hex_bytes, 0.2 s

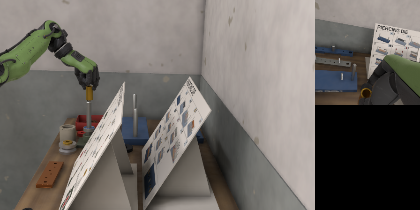R -221 308 1415, 11 94 32, 95 0 -32, 9, tips 15 29 124, 15 62 125, 6 45 62, -11 43 56. Base. Camera 518, 1 25 97, 100 -3 0

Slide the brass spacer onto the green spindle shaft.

77580597E8447FC748FFF800800800800800800800800800800800800800800800
